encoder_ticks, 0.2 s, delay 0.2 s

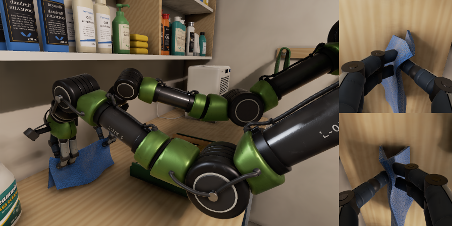R joints -27 50 57 -25 -62 -148, 775 74 97, 18 0 -98, -98 3 -18, 2, tips 0 -16 145, 12 3 146, -12 4 146. L joints 3 39 78 9 -67 169, 780 236 96, 18 -3 -98, 97 -14 18, 1, tips 0 13 145, 12 -5 146, -12 -6 145. Torso joints 592. Base. Camera 292 553 386, 43 -86 -27, -89 -45 2
1741,2620,2691,1767,1342,360,2,0,-16,145,12,3,146,-12,4,146,2081,2489,2934,2153,1289,3976,1,0,13,145,12,-5,146,-12,-6,145,592,0,0,2048

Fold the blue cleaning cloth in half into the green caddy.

1724,2556,2839,1734,1310,355,0,0,-2,140,12,-7,142,-12,-6,142,2086,2444,3047,2173,1279,3972,0,0,0,139,12,6,142,-12,0,142,592,0,0,2048
